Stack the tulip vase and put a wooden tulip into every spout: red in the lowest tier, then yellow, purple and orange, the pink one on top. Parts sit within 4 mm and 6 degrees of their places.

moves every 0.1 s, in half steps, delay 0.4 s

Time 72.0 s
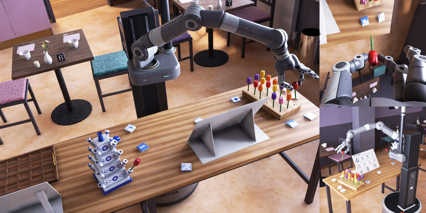C537 R643742589541591491590461517022t500476676i530594676m500522678r470599674e523656623

R444476460513536495500
R444476460513534495500
R443478463514534496500
R442480466514536496500
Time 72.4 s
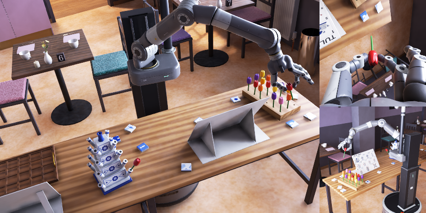C537 R632737578541590489590457488022t500476676i530594676m500522678r470596676e515648622

R442482470513536495500
R439482469513534495500
R440482471513534495500
R440484471515534494500
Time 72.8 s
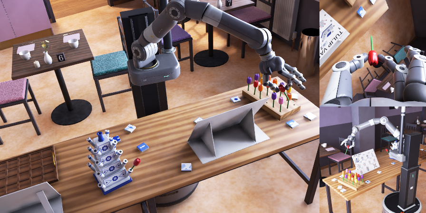C537 R622732571542590487582456464022t500476676i530594676m500522678r470596676e507641622

R440484475515534494500
R436484477513536495500
R438486481513534495500
R440490482513532495500
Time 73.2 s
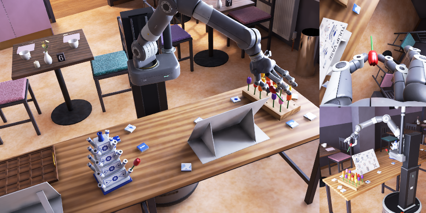C537 R607728563542589484564458436022t500476676i530594676m500522678r470596676e499635624

R464494487509520496500
R490498496
R500500500
hold
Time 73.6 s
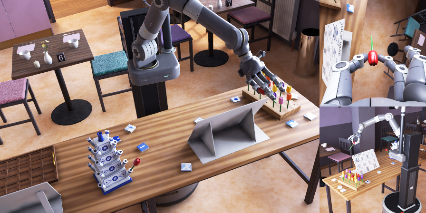C537 R593724558543589482542463417022t500476676i530594676m500522678r470596676e491629627

hold
hold
hold
R499500498
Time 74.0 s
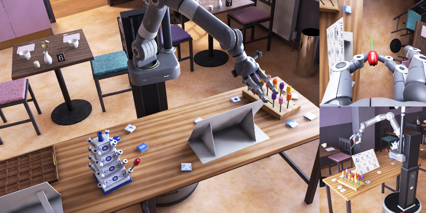C537 R589724556543589482534466412022t500476676i530594676m500522678r470596676e488628628

hold
hold
hold
R472496495506516498500
R444492486510530494500
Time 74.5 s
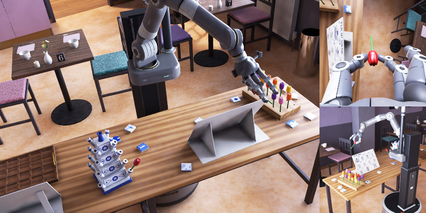C537 R589724556543589482534466413022t500476676i530594676m500522678r470596676e488628628

R431488486514536492500
R432490487514536492500
R436494488515534494500
R435496490515534494500
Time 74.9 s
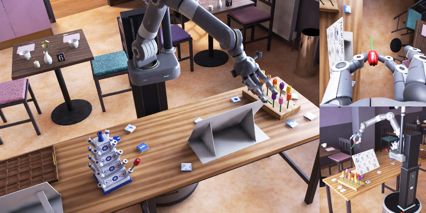C537 R586724556542589482530467410022t500476676i530594676m500522678r470596676e487627629

R433496491514534492500
R432496494514534492500
R433498496515534494500
R433498496515534494500
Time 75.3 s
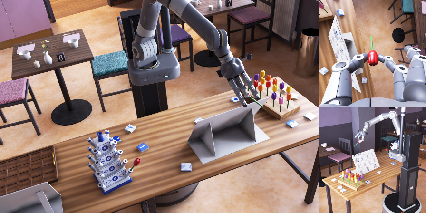C537 R572721553542588479503476403022t500476676i530594676m500522678r470596676e480623634

R434498497515534494500
R434500497513536495500
R435502499512534493500
R433502500514534492500
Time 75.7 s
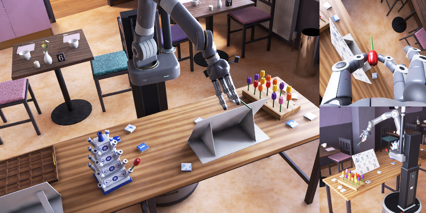C537 R557721551542588477476487404022t500476676i530594676m500522678r470596676e474620639

R432504503514534492500
R432506503515534494500
R434506504515534494500
R432506504514534492500
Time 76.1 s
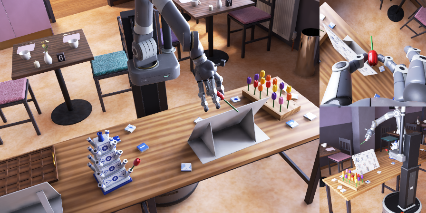C537 R542721551541588475451498413022t500476676i530594676m500522678r470596676e468617644

R431506505512536493500
R431508507512536493500
R434510508514534492500
R435512510514534492500
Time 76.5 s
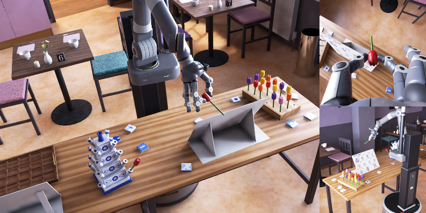C537 R527722551540588474430511430022t500476676i530594676m500522678r470596676e463616649

R432512509512534493500
R431512512512534493500
R431514512512534493500
R434516513512534493500
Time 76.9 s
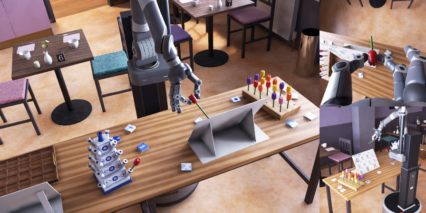C537 R512724553539588472415522453022t500476676i530594676m500522678r470596676e459615654

R432516513512536493500
R431516516514536492500
R431518516512534493500
R433520515512534493500
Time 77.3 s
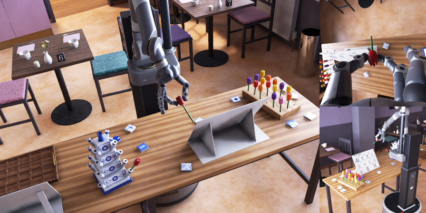C537 R497727555537588470407531479022t500476676i530594676m500522678r470596676e456614658

R432522518511536491500
R432524518511536491500
R431524521511534491500
R431526521511534491500
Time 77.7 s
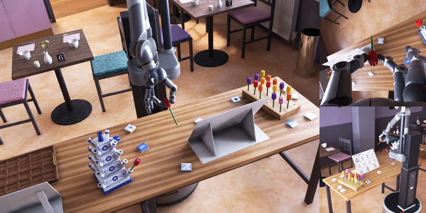C537 R482730558534589469408538508022t500476676i530594676m500522678r470596676e454614662

R431528521511536491500
R431530521510536494500
R431532522510534492500
R431534522511534491500
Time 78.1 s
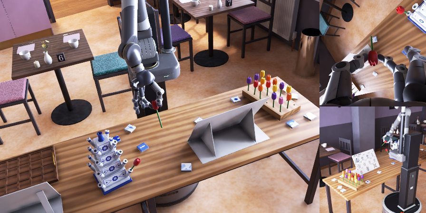C537 R467735562533589468417543535022t500476676i530594676m500522678r470596676e452614663

R429536523511536491500
R429538523509536490500
R430540525509536490500
R430544525509536490500
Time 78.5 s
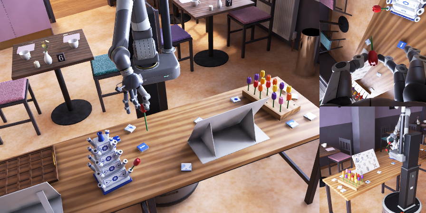C537 R454741567531589466431545556022t500476676i530594676m500522678r470596676e452614661

R429550523509534490500
R429554523511534489500
R432560520511536489500
R439564515509534490500
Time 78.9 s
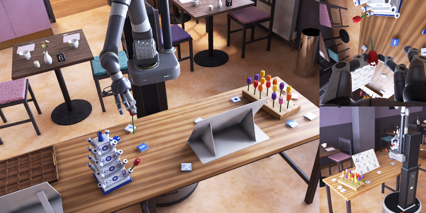C537 R436750572529589465456545578022t500476676i530594676m500522678r470596676e450615653

R456558503505524491500
R475546493502516495500
R491526493
hold
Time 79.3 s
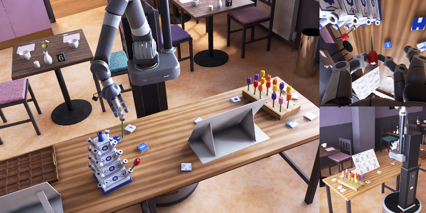C537 R421762577528589464483542589022t500476676i530594676m500522678r470596676e446619636

hold
hold
hold
hold
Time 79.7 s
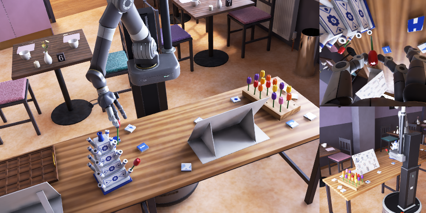C537 R414772577527589463497540592022t500476676i530594676m500522678r470595676e440625622

hold
hold
R502512488499502503500
R502522480497502503500
R500528478
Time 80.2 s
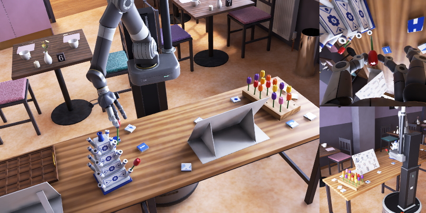C537 R414772577527589462497540592022t500476676i530594676m500522678r470596676e441625623

R495530483
R495534483
R494536481
R494534481
